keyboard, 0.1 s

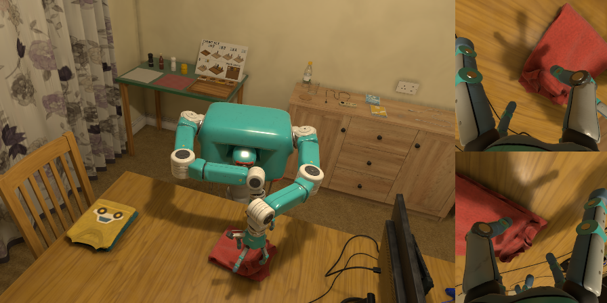R 202 946 883, 20 96 -17, 77 -26 -59, 80, tips 0 -47 123, 96 0 108, 0 47 123, -94 0 111. L 149 934 726, -5 100 1, -80 -4 60, 81, tips 0 47 123, 96 0 109, 0 -47 123, -96 0 109. Base. Camera 1056, 4 56 83, 100 -7 0

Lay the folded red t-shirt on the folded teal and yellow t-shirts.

R> a1 r1 w2 x1 L> a1 l1
